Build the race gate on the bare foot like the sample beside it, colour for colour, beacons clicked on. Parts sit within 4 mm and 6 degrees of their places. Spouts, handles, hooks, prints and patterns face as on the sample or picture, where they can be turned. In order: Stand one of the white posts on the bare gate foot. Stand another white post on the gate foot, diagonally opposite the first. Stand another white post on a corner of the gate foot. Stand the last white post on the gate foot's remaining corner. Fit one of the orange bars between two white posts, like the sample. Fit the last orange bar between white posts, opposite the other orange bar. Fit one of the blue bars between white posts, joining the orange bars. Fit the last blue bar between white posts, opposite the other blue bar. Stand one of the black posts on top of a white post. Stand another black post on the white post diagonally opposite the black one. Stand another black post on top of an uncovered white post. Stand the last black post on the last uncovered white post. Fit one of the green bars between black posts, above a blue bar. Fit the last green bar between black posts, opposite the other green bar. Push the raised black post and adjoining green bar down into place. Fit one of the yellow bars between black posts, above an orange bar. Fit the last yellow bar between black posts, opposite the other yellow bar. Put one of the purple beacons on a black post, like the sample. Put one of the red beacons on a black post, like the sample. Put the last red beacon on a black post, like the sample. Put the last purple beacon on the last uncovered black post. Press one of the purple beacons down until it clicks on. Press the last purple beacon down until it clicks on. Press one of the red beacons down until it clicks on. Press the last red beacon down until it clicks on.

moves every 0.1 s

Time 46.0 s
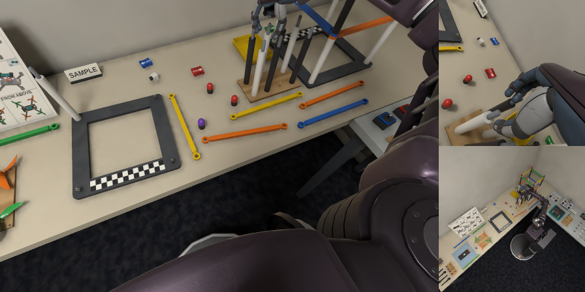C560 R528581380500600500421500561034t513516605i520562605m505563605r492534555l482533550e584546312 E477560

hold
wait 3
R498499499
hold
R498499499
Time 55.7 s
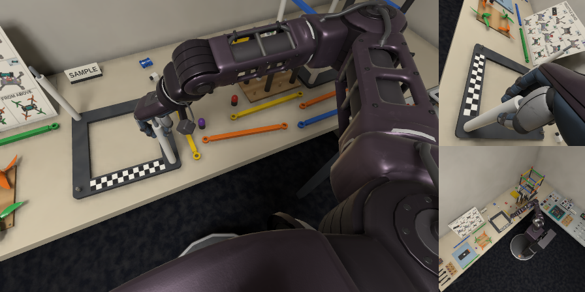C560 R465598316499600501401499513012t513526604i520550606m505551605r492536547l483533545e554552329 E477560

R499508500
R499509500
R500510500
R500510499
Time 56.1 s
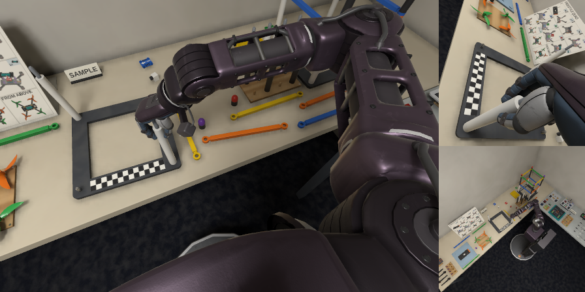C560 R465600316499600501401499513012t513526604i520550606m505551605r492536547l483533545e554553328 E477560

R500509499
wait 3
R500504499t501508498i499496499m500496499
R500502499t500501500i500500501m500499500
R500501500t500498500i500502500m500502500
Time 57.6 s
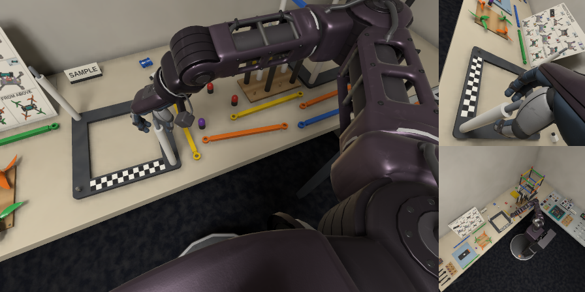C560 R465592316499600501401499514034t513516605i520563605m505563605r492534552l482532549e554549328 E477560

R506455510500503500500
R513455521500506500500r500500502
R520461530500509500500
R526473539500511500500e526488489
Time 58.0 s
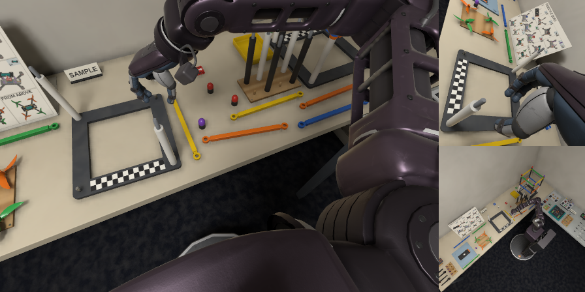C560 R470575324499600501402499521033t513516605i520562606m505563605r492533554l482532550e560540326 E477560

R529483544500513500500r500500501e527493488
R532491546500514500500
R534495546500514499500
R536498545500514499500
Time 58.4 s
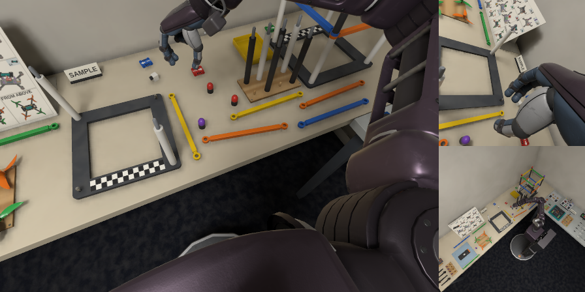C560 R483570342499600500408499538033t513516605i520562606m505563605r492533555l482532550e570539322 E477560

R536502544500514499500
R537505543500514500500
R538507543500514500500
R538508542501514499500e512502492
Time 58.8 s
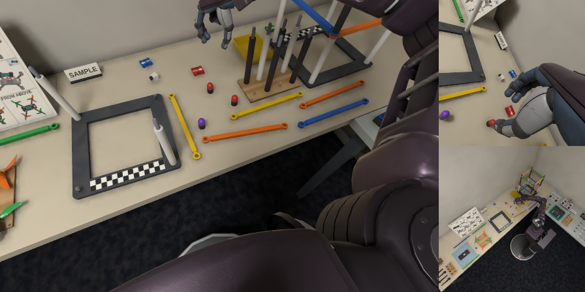C560 R496571357499600500415500553033t513516605i520562606m505563605r492533555l482532550e576542318 E477560

R537508542501513499500
R537508542501512499500
R538509542500511500500
R538509542500510500500
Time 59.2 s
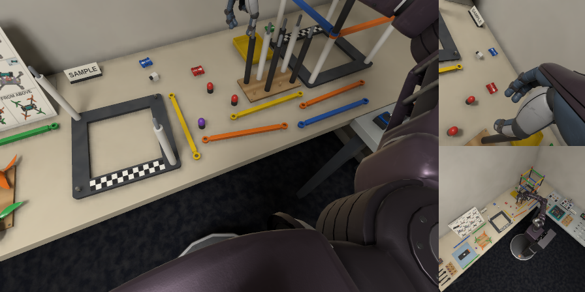C560 R513575376500600500427500568033t513516605i520562606m505563605r492533555l482532550e579543316 E477560

R538510542501510500500
R536510541501509499500
R534509538501508499500
R526507530500506499500
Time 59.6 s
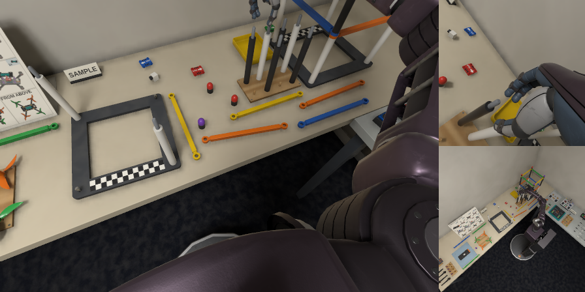C560 R528579392500600500436500577033t513516605i520562606m505563605r492533555l482532550e576545318 E477560

R519505521501505500500
R509502511501503500500
Re499498500
hold
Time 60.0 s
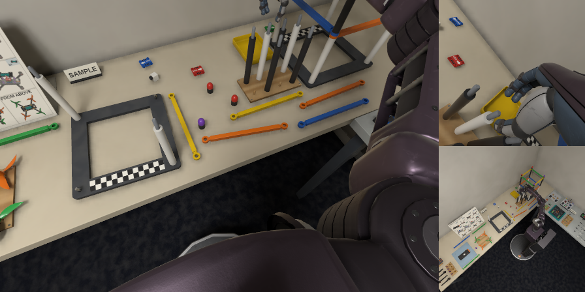C561 R534581398500600500440500580033t513516605i520562606m505563605r492533555l482532550e573545320 E477560

hold
hold
R500507499
R500515499
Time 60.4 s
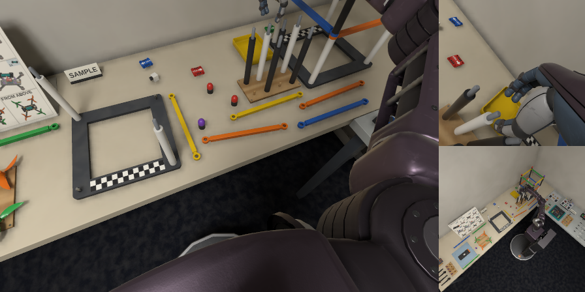C560 R534582398500600500440500580033t513516605i520562606m505563605r492533555l482532550e574546320 E477560

R500522498
R500525498
R499525499
R499522499
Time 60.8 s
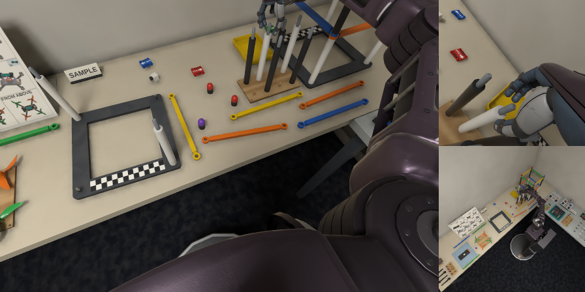C560 R534591398500600500440500580033t513516605i520562606m505563605r492533555l482532550e574550319 E477560

R499520499
R500518498
R500515499
R499512499
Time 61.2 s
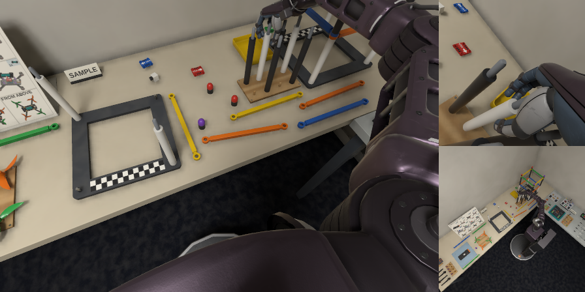C560 R534598398500600500440500580033t513516605i520562606m505563605r492533555l482532550e574553319 E477560

R499507499
hold
hold
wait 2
Rt500506500i500494500m500495500
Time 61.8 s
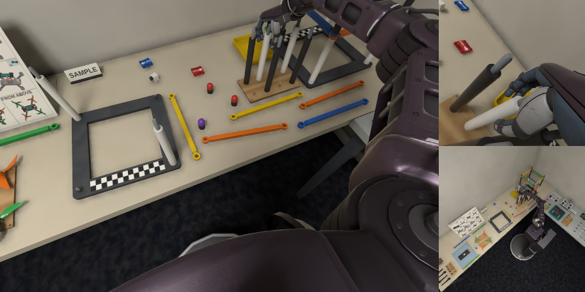C560 R534601398500600500440500580033t513516605i520562606m505563605r492533555l482532550e574554319 E477560

hold
Ri500494500m500495500
Rt500505500i500494500m500495500
Rt500505500i500494500m500495500
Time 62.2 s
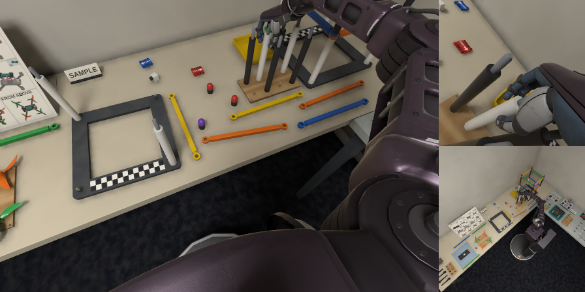C560 R534601398500600500440500580022t513522605i520556606m505558605r492533555l482532550e574554319 E477560

Ri500494500m500495500
R500499498t500505500i500494500m500495500
Rt500500499i500499500m500495500
Rt500506498i499497499m500498499
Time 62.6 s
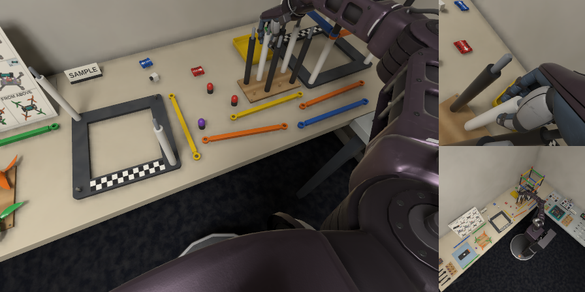C560 R534601398500600500440500580015t513524605i520551606m505552606r492533555l482532550e574554319 E477560

R499499499t501512496i499495498m500497498r499501499l500501499
Rt501517495i499493497m500496497r500500497l501500498
Rt501513497i499494498m500496498
R499497499r500500498l501500498
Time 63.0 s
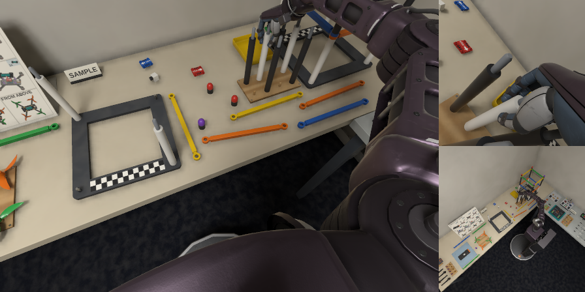C560 R534601398500600500440500580013t512526604i520551606m506553605r492534553l483533548e574553319 E477560

R499491499m499494498r500500498l500500498
R500482499i499493498r500500498l500500498
R500472498r500500498l500500498e502486500
R499464498t502512496r500500498l500500498
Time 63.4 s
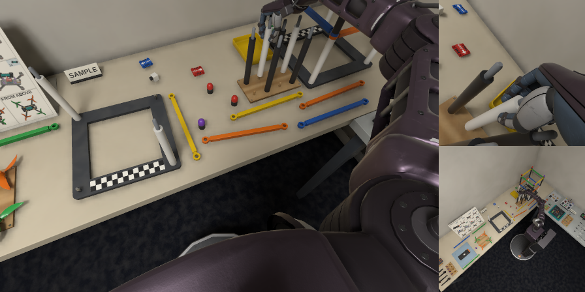C561 R534595398500600500440500580013t512526605i520551606m505553605r492533551l483533546e574551319 E477560

R498455498t502513496r500500498
R497449498r500501498l500501498
R496442498m500494497
R494439498t502514495i498492497m500493497
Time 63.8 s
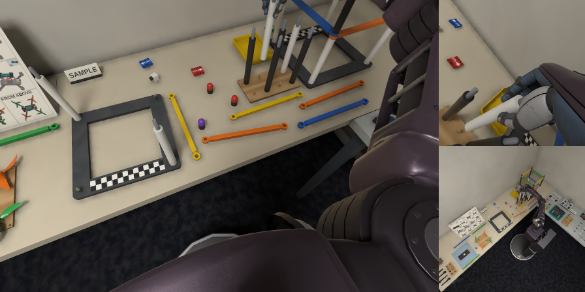C560 R534579398500600500440500580012t513526604i521551606m505553605r492534549l482533544e573543320 E477560

R492439497t502515495r499501499l500501499
R489440496500501499500e483470505
R483443495500502499500e481464503
R477448494500502500500r500501499l500501500e480462500
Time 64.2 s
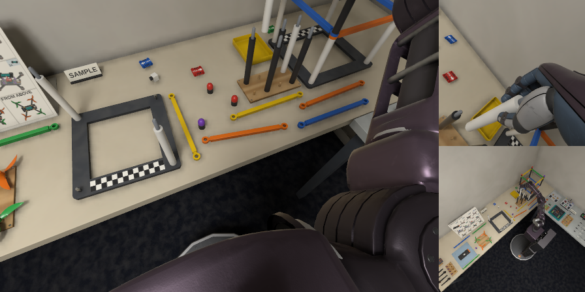C560 R529553397500600500441500580012t513527604i520550605m505552605r491535548l482535543e567532322 E477560

R471462492500502500500e482468499
R466478491500503500500e486479498
R458497489500504500500e489491501
R450509487500504500500e489498503
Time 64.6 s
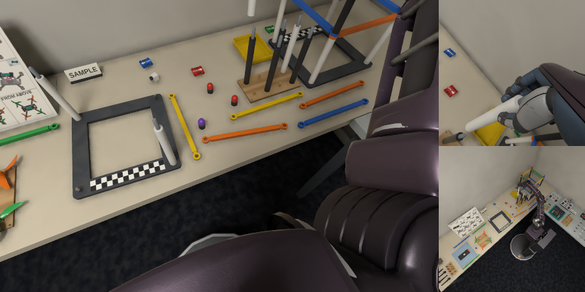C560 R516543394500600500444500583012t513527604i520550605m505552605r492536547l482535543e560522322 E477560

R446518486500504500500e487501505
R444522484500505500500
R446525483500505500500
R449528482500506500500
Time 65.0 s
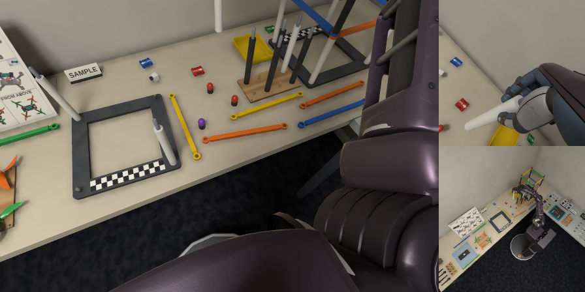C560 R495551389501600500449501586012t513527604i520550605m505552605r492536547l482535543e554523324 E477560

R450530483501506501500
R450531483501505501500
R450532484500504501500
R450533484500504500500
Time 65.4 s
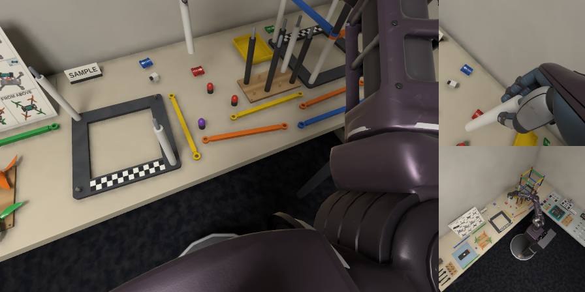C560 R476564383500600500456500590012t513527604i520550605m505552605r492536547l482535543e544526327 E477560

R451533485500504500500
R451532486500503500500
R452532487500503500500e458511501
R455531488500503500500
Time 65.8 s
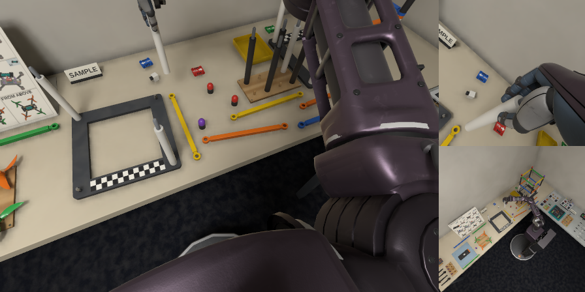C560 R459575379501600500459501591012t513527604i520550605m505552605r492536547l482535543e528530329 E477560

R463525489
R473518492
R486509495501501501500
hold
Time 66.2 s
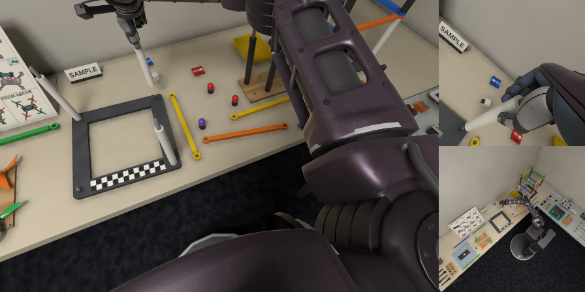C560 R445585376500600500462500592012t513527604i520550605m505552605r492536547l482535543e518534329 E477560

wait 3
Rm500493497l501499501
hold
hold
Rl501499501
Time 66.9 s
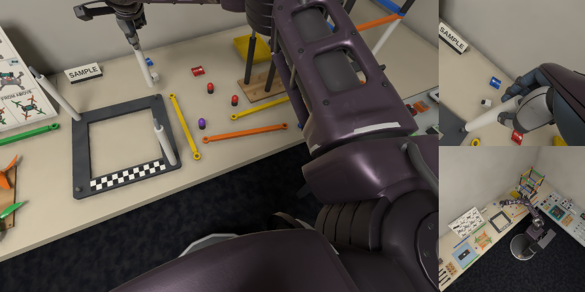C560 R445585375500600500462500593012t513527604i520550605m505552605r492536547l483534544e518534329 E477560

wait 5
R500506498
R500512498
R500518498
R500518498
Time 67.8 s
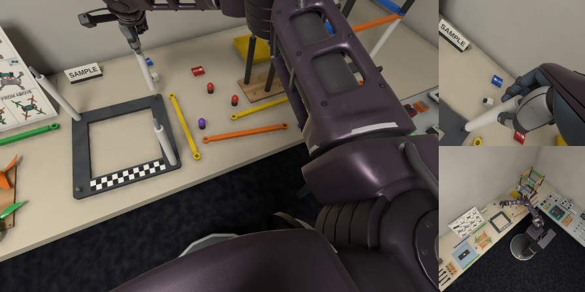C560 R445589375500600500462500593012t513527604i520550605m505552605r492536547l483534544e518537329 E477560

R501517498501500500500
R501514498
R500508498
hold
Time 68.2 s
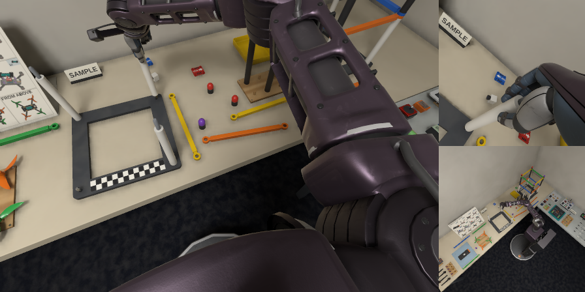C560 R446595375500600501462499593012t513527604i520550605m505552605r492536547l483534544e518540329 E477560

hold
hold
R499500499
R498500499
R498501498
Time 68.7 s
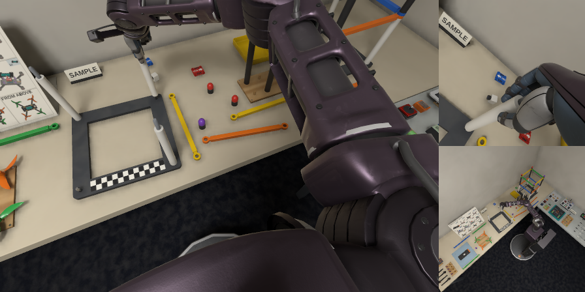C560 R445595375500600501462499593012t513527604i520550605m505552605r492536547l483534544e518540329 E477560

hold
R499501498
hold
R499501499
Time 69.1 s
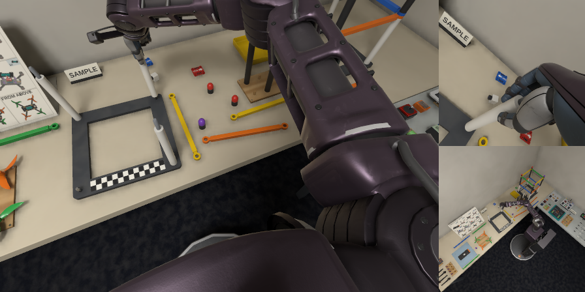C560 R445596375500600501462499593012t513527604i520550605m505552605r492536547l483534544e517540329 E477560

hold
R500501499
R500501499
R500503499
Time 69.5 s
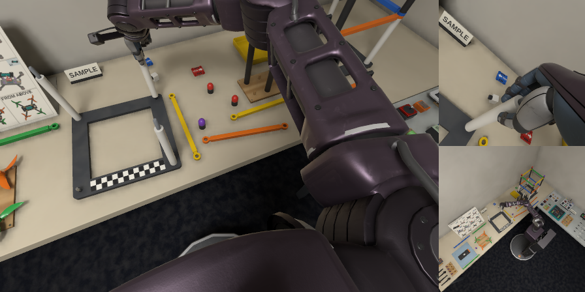C560 R445597375500600501462499593012t513527604i520550605m505552605r492536547l483534544e517541329 E477560

R499504499
R499505499e500500499
R500506499
R501507499
